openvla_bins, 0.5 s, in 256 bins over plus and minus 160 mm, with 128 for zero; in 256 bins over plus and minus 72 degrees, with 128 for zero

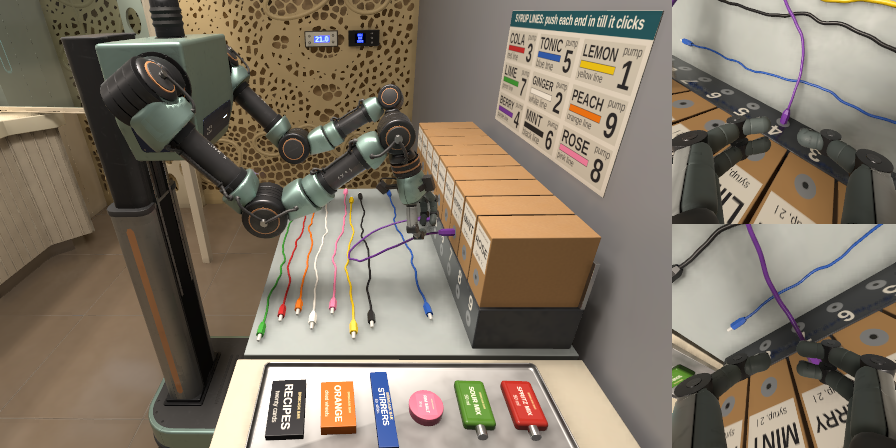R 200 14 874, 36 82 45, 44 -57 69, 25, tips 0 -22 129, 12 20 131, -12 20 131. L 203 -133 1158, 19 98 9, -21 -5 98, 25, tips 0 22 130, 12 -21 131, -12 -20 131. Base. Camera 592, -3 -88 -47

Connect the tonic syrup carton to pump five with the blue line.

126 150 108 142 184 160 50 128 128 128 128 128 128 128 128 128 122 100 189 126 64 106 52 128 128 128 128 128 128 128 128 128 128 128 128
